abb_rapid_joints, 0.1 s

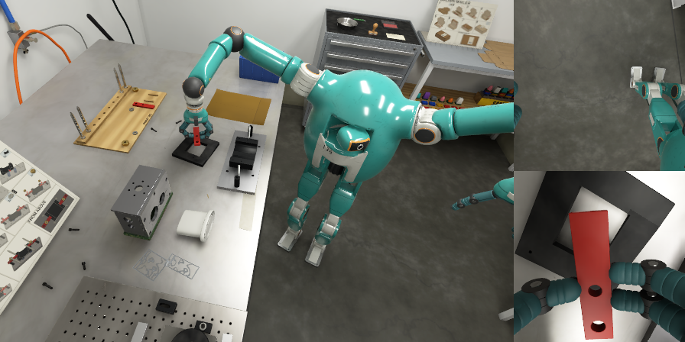R joints 108 106 -109 100 -76 78 61, 371 -523 999, -1 -3 -100, -65 76 -1, 20, tips 0 -22 129, 12 15 130, -12 15 130. L joints 3 129 17 94 -51 95 -75, 352 435 1193, 0 1 -100, 0 -100 -1, 126, tips 0 75 145, 12 -74 147, -12 -74 147. Torso joints 482. Base. Camera 1040 72 1804, -60 -28 -75, -50 86 8
T_ROB_R: MoveAbsJ [107.9,105.6,-109.0,99.5,-75.7,78.4,60.6], vmax, fine, tool0;
T_ROB_R: g_MoveTo 19.7;
T_ROB_R: Set_thumb [0.0,-22.0,129.2];
T_ROB_R: Set_index [11.5,14.5,130.4];
T_ROB_R: Set_middle [-11.5,15.1,130.2];
T_ROB_L: MoveAbsJ [2.7,128.9,17.4,94.1,-51.0,94.9,-75.1], vmax, fine, tool0;
T_ROB_L: g_MoveTo 126.1;
T_ROB_L: Set_thumb [0.0,75.1,145.4];
T_ROB_L: Set_index [11.5,-74.1,146.5];
T_ROB_L: Set_middle [-11.5,-74.1,146.5];
Set_torso [481.6];
Set_base [0.0,0.0,0.0];

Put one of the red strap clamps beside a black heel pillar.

T_ROB_R: MoveAbsJ [112.4,102.7,-110.8,105.5,-75.7,78.8,74.2], vmax, fine, tool0;
T_ROB_R: g_MoveTo 4.7;
T_ROB_R: Set_thumb [0.0,-17.2,127.0];
T_ROB_R: Set_index [11.5,9.8,127.8];
T_ROB_R: Set_middle [-11.5,11.4,128.7];
T_ROB_L: MoveAbsJ [2.4,128.9,17.4,94.1,-51.0,94.8,-75.2], vmax, fine, tool0;
Set_base [0.2,-0.2,0.0];
